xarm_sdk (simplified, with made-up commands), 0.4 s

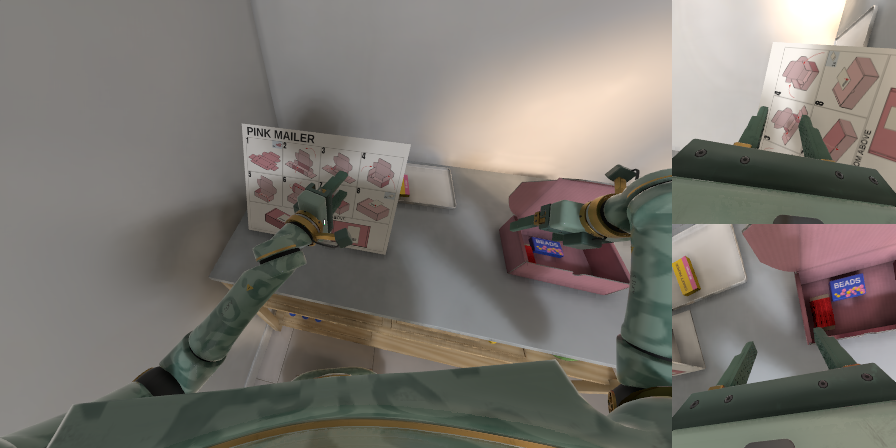R 381 -466 949, 41 -7 -91, -32 -95 -7, 80. L 497 -44 1003, 82 -58 -5, -6 -1 -100, 44. Base. Camera 142 -6 1356, 58 -4 -81, -8 -100 0
right.set_servo_cartesian([380.9, -466.0, 949.3, -175.6, -24.1, -20.4])
right.set_gripper_position(620)
left.set_servo_cartesian([497.1, -44.1, 1002.9, -92.7, -2.5, -125.1])
left.set_gripper_position(341)
base.move(0.0, 0.0, 0.0)

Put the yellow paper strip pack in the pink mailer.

right.set_servo_cartesian([380.8, -465.9, 949.3, -175.3, -24.1, -20.3])
left.set_servo_cartesian([496.9, -44.2, 1002.8, -92.7, -2.5, -125.1])
base.move(-3.4, -5.5, 1.5)
